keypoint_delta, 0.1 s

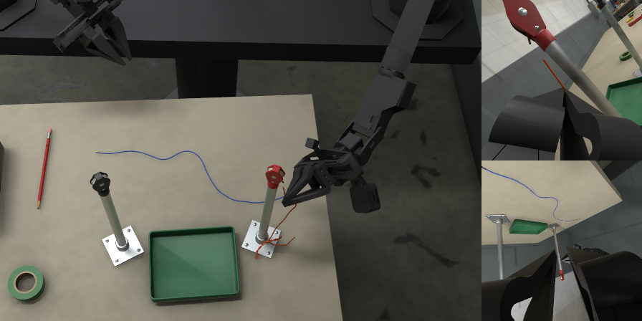R -170 994 703, 68 48 -55, 61 5 79, 14. L 121 972 413, -71 -4 -71, -40 85 35, 0. Camera 1178, 4 89 45, 100 -4 0

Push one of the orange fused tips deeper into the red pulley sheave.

R500500500500500500500500499 L500498501503503496500501499
